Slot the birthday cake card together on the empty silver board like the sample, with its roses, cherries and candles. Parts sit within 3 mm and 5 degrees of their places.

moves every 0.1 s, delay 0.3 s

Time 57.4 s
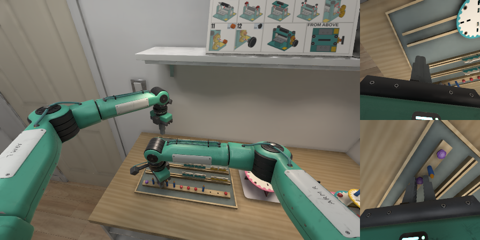C534 R478647342501600500440500580014e567584321 L475618397500600500581500441000e404560337

R522448503e522473502
R537449506e535473499
R549457507500500500500e544476495
R558468509
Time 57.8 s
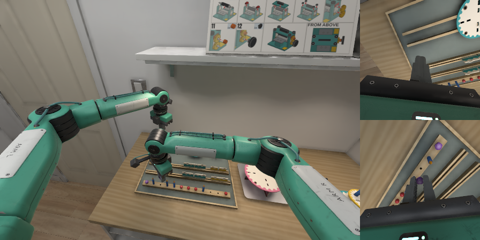C534 R481634343501600501440500580014e570579322 L476618397500600500581500441000e405560337

R562477510500500500500
R565485510
R566491510
R567496511e549497476
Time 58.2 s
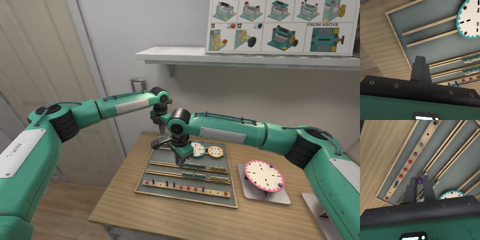C534 R502617347500600501440499580014e588568320 L475618397500600500581500441000e404560337

R567499511501500500500e547497473
R566502511e544501471
R566506511e539503471
R565510511e535504471
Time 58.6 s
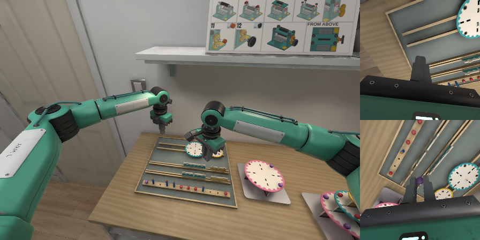C534 R531614352500600501440499580014e611566310 L475618397500600500581500441000e404560337

R565512511
R563516511
R560520510501501500500
R546523507
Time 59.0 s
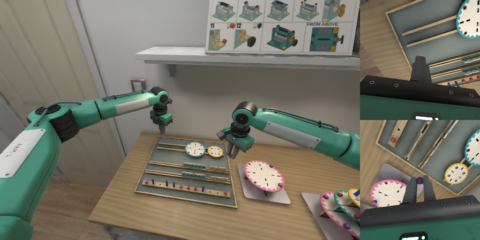C534 R559617357499600501440499580014e629567297 L475618397500600500581500441000e404560337

R532523505
R515517503e501504498
R503511500
R499504499
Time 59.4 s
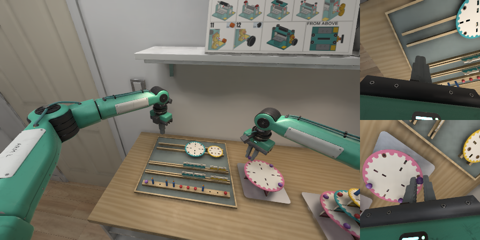C534 R582626361499600502441498581014e639571286 L475617398500600500581500441000e403560337

R499502498
R500500499
hold
hold
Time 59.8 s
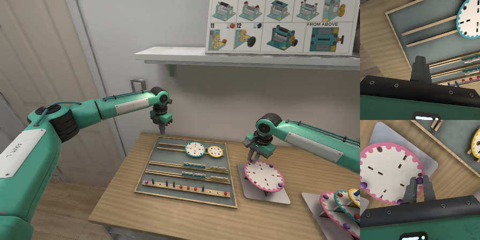C534 R585631361500600502441498581014e640573285 L475618397500600500581500441000e404560337

R499499499
hold
hold
R498499499
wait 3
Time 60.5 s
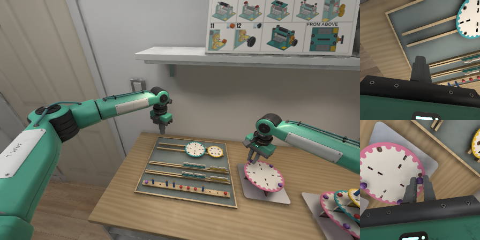C534 R585631361500600502441498581014e640573285 L475618398500600500581500441000e404560337

R499500499
R499503499498500499500
R500504499497500498500
R500504499
R499503499
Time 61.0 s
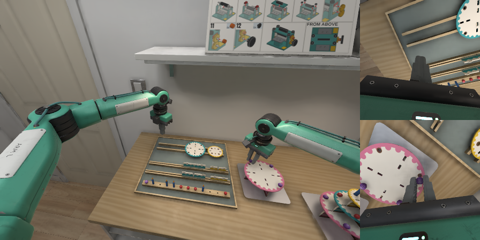C534 R584631361499600502441498581014e640573285 L475618398500600500581500441000e404560337

R499503499
R500503499
R500503499
R500503499
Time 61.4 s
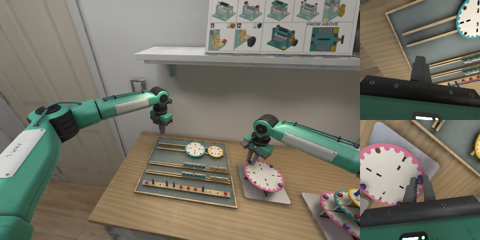C534 R584634361501600499441501581014e638573286 L475618397500600500581500441000e404560337

R499502499
R499502499
hold
hold
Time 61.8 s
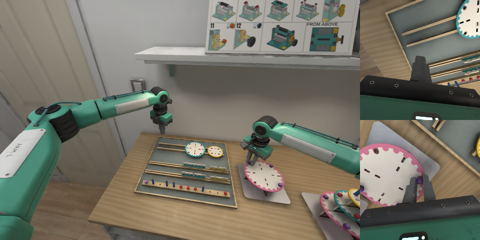C534 R584635361501600499441501581014e638574286 L475618397500600500581500441000e404560337

R500499499500500500512
hold
hold
hold
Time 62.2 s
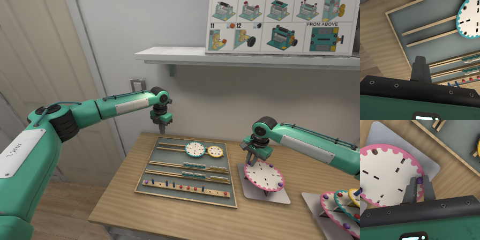C534 R584636361501600499441501581014e638575287 L475618398500600500581500441000e404560337

hold
R497492498
R493481498
R478476496
R459479493500500500504
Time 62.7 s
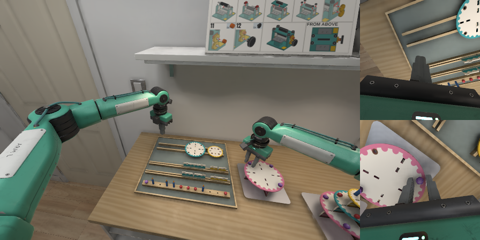C534 R584636361501600499441501581026e638575286 L475618397500600500581500441000e404560337

R446484492e478496524
R440488491e474495527
R438492490e469499529
R438496490e467503528
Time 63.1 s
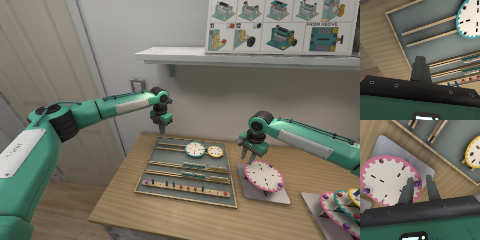C534 R575628360501600499441501581026e635572290 L475618398500600500581500441000e404560337

R438497490e464501528
R438498490
R439498490
R439500491
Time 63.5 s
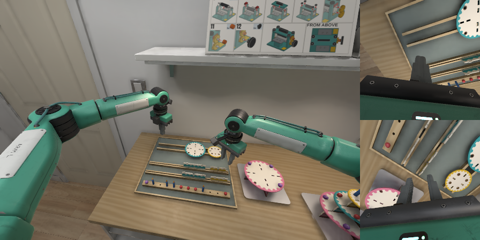C534 R549625357501600499441501581030e623572302 L475619397500600500581500441000e404560337

R439501490
R439502490501499501500e453502519
R439503490
R440504491500500501500
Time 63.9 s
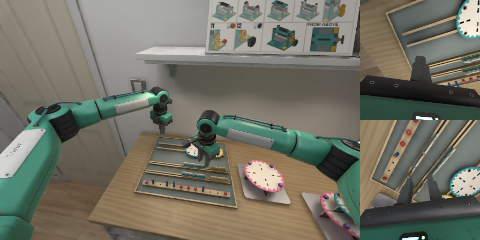C534 R522625353501600499441501581030e605572313 L475618397500600500581500441000e404560337

R440505491
R439506491e445503508
R441507490
R444509491
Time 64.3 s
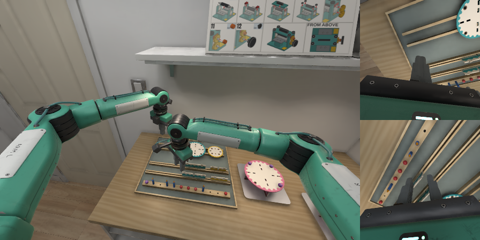C534 R496626349501600500441501580030e584574320 L475618397500600500581500441000e404560337

R456512492
R471515495
R486512497501500501500
R496505498
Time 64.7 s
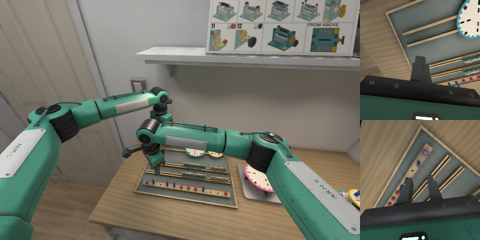C534 R470630346501600499441501580030e560576323 L475618397500600500581500441000e404560337

hold
hold
hold
hold
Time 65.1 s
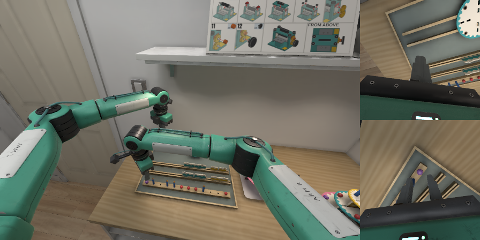C534 R462635344500600500441500581030e552579322 L476618397500600500581500441000e405560337

hold
R503498499
hold
hold
hold
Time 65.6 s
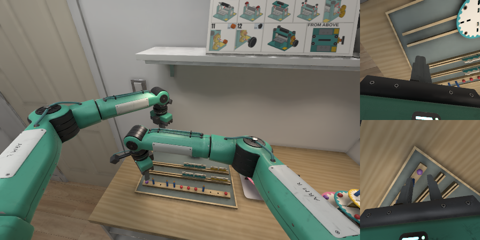C534 R462635345500600500441500581030e552579322 L476618397500600500581500441000e405560337

R500508499
R501516499
R501522498500500499500
R501523498e496508498
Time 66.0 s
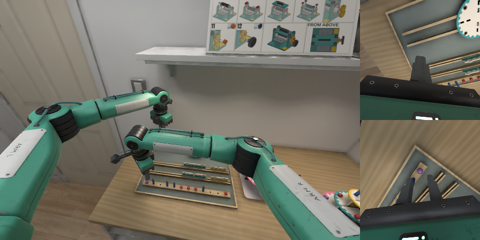C534 R462635345500600500441500581030e552579322 L476618397500600500581500441000e405560337

R501519499e498507498
R501513499
R501507499
hold
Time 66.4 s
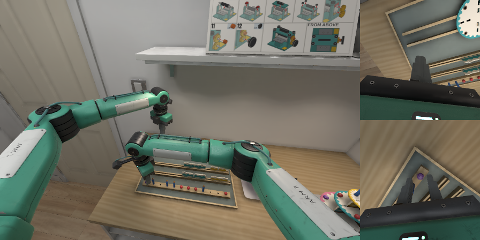C534 R462644344501600500441501581030e551583321 L476618397500600500581500441000e405560337

hold
R501499499501500500480
hold
hold
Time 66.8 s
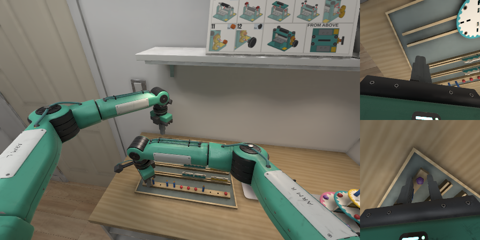C534 R462648345501600500441501580030e551585320 L476619397500600500581500441000e405560337

hold
hold
R501499498500500500495
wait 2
R501487499
R503473499
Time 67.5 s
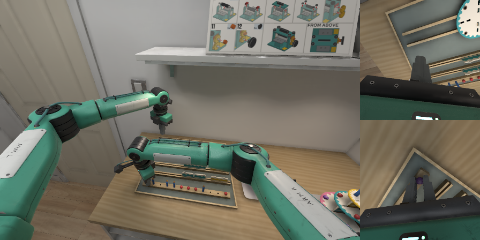C534 R462648345501600501441500581014e551585320 L476619397500600500581500441000e405560337

R511459498
R522452497e522475506
R537453497499500500500
R549460496
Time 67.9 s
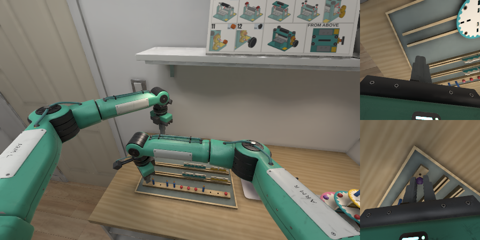C534 R463640344501600500441500580014e552582321 L476619397500600500581500441000e405560337

R558470496
R561479495
R563486495499500499500e557492490
R564491495
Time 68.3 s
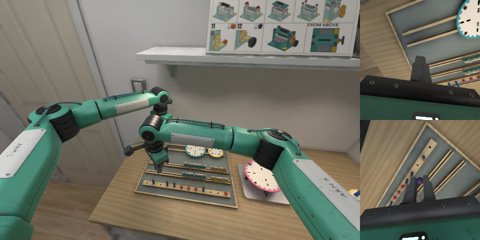C534 R480622344501600500441500580014e567573323 L476618397500600500581500441000e405560337

R566496495499500499500
R567499495
R566502495
R565504495499500499500e552502470
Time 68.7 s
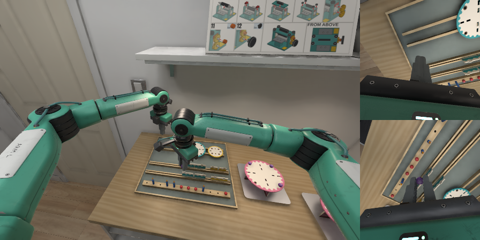C534 R506616342501600500441501580014e592569319 L475618397500600500581500441000e404560337

R565507495e549501467
R564508495e547500464
R563510495
R563511496
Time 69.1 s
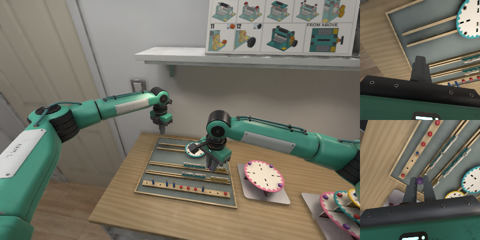C534 R534618340502600499440502580014e616571307 L475619397500600500581500441000e404560337

R563513496
R559515496
R548516496500500499500
R534516497e514503478
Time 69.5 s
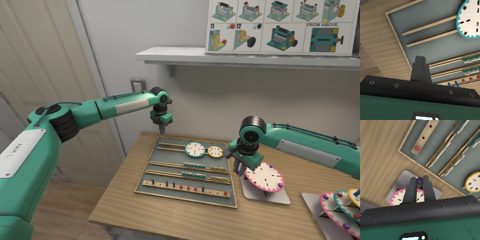C534 R562623339502600499441502580014e636571290 L475618398500600500581500441000e404560337

R517513499e506502490
R505509500e501503498
R499505499e498501503
R498502499e498501503
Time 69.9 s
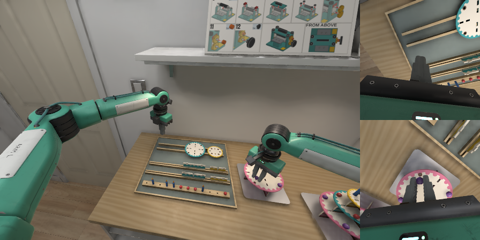C534 R580630338502600498441503580014e646574275 L475619398500600500581500441000e404560337

hold
hold
hold
hold
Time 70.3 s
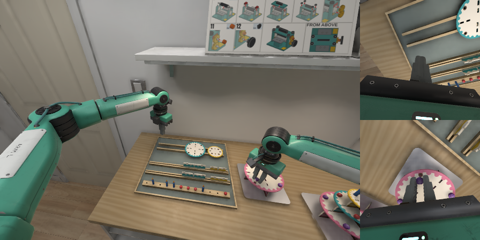C534 R581632338503600498440503580014e647574275 L475618398500600500581500441000e404560337

hold
R498500499
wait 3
R499500499
R499501499502500501500
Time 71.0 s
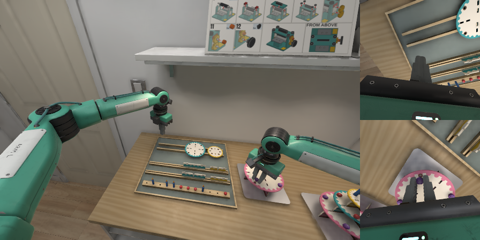C534 R580632338503600498441503580014e646574275 L475618398500600500581500441000e404560337

R499503500
R500503499
R500503499
R500503499
R499503500
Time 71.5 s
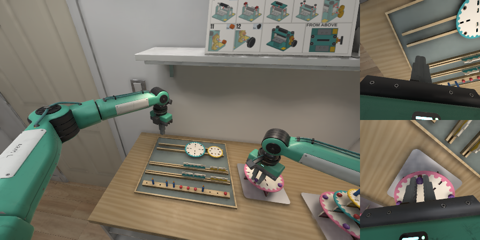C534 R580634338502600500440501580014e647575274 L475618398500600500581500441000e404560337

R499502499
R500502499
R500503499
hold
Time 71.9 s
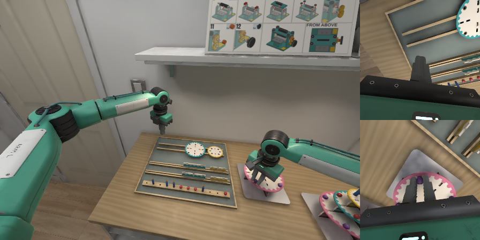C534 R580635338502600500441501580014e647575274 L475618398500600500581500441000e404560337

hold
R500500499
hold
hold
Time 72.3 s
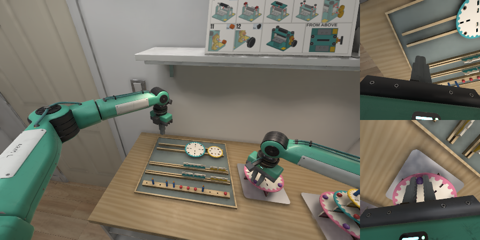C534 R580636338502600500440501580014e647576274 L475618398500600500581500441000e404560337

hold
R499499499500500500512
hold
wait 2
R499497499
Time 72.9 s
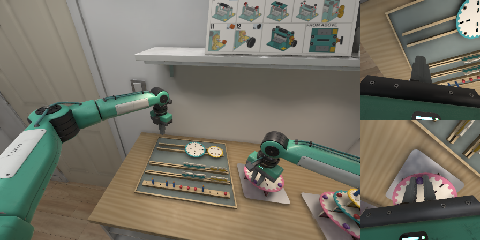C534 R580637338502600500440501580024e647576274 L475618398500600500581500441000e404560337

R498486499500497500500
R495475500500491500500
R484471503501481500500
R474474505500473500496
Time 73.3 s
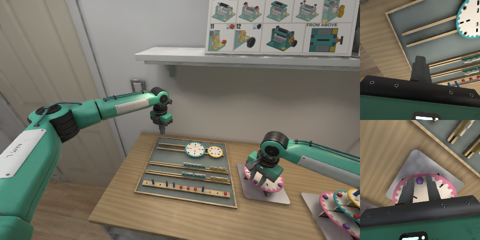C534 R580636338502600500440501580026e647576274 L475618398500600500581500441000e404560337

R468481506500468500500e484490526
R467488506500467500500e481493527
R467492506500467500500
R468495506500468501500
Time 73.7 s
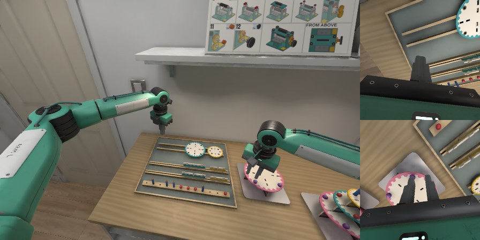C534 R572625340502600500418501558022e644572279 L475618398500600500581500441000e404560337

R469498505500468501500
R470500505500468500500
R471501505500467500500
R471501505501467500500e480499519
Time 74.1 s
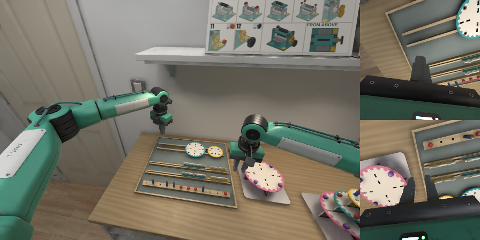C534 R559622343501600501401501512022e636570289 L475618398500600500581500441000e404560337

R471502505501468500500e479497519
R471502505500468500500
R471504505500468500500
R470505505500468501500
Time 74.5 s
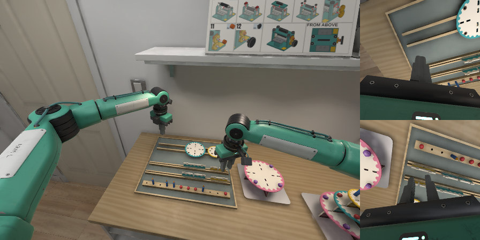C534 R546623345501600501407501464022e628571298 L475618398500600500581500441000e404560337

R469507505500468501500
R468508505500467500500
R467510506501467500500
R466513506501469500500e469504516
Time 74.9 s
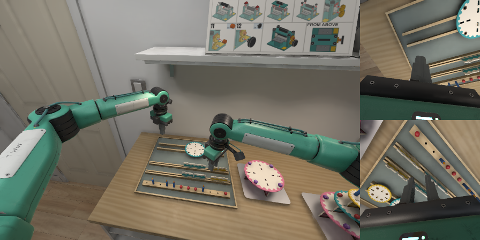C534 R533625348500600500434500425022e618571306 L475618397500600500581500441000e404560337

R473517504500476500500e474506512
R482518503500484500500e483507507
R492512501501492501500e491507503
hold
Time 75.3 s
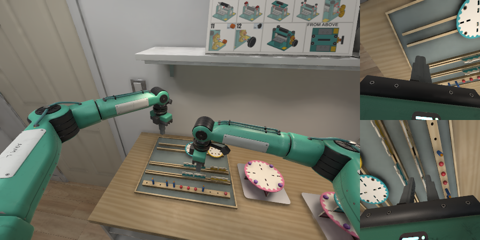C534 R519630351500600500475500403022e606573313 L475618397500600500581500441000e404560337

hold
hold
hold
hold
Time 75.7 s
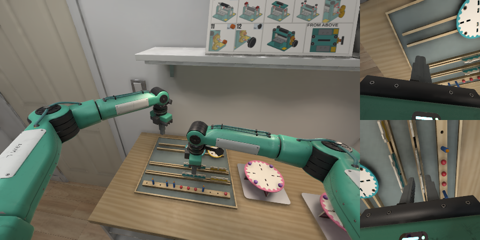C534 R516635352500600500486500401022e601575314 L475619397500600500581500441000e404560337

R501499499
hold
R501499499
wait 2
R500507498500500499500
R500514498
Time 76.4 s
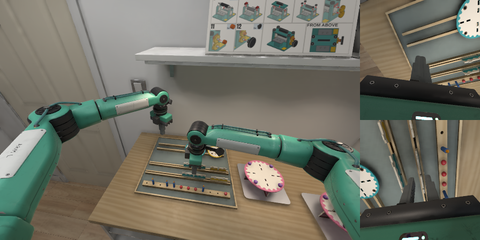C534 R516635352500600500485500401022e601575314 L475619397500600500581500441000e404560337

R500519498
R500520499
R500517498
R501512499
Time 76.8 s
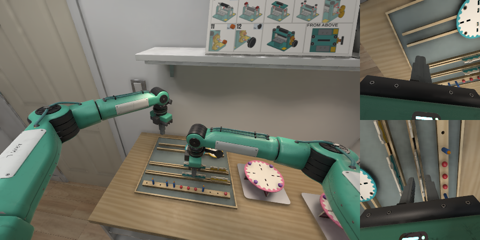C534 R516639352501600500485500401022e601577314 L475619397500600500581500441000e404560337

R501506499
hold
R500499499
R500499499500500500478
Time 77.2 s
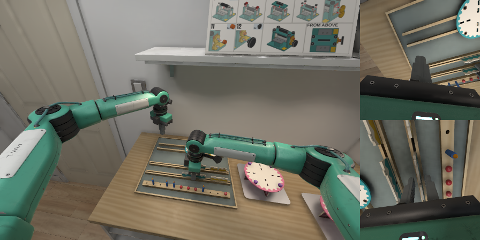C534 R516646351501600500485500401022e600581314 L475619397500600500581500441000e404560337

hold
hold
hold
hold
hold
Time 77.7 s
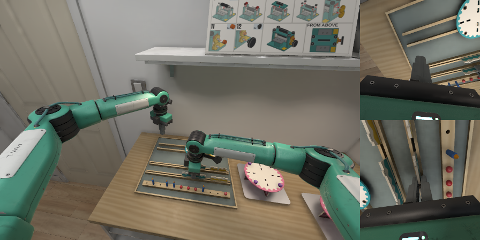C534 R516646351501600500485500401003e600581314 L475619397500600500581500441000e404560337

R501488499
R503476499
R514465498
R529461497e525476492
R544465497
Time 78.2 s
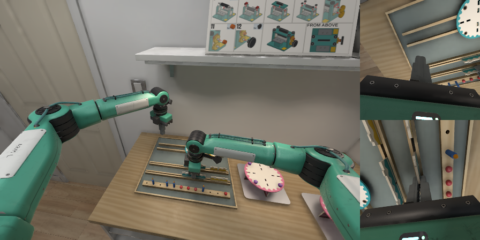C534 R516645351501600500485500401003e600581314 L475619397500600500581500441000e404560337

R554473496500501499500
R559481496
R560486496
R562491496
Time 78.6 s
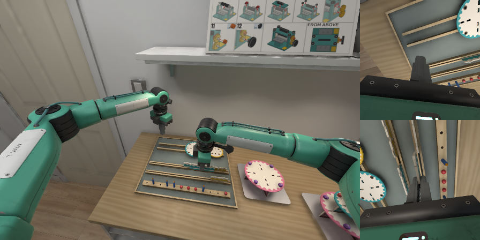C534 R527629351501600500485501401003e611572310 L475618397500600500581500441000e404560337

R561494496e537495466
R561496496e534494465
R561498497e530497465
R561502497e528500464
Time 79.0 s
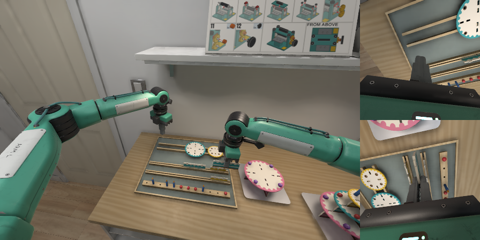C534 R553623350501600501485501401003e629569297 L475618397500600500581500441000e404560337

R557505497e522500469
R546508497
R533510498
R517510498
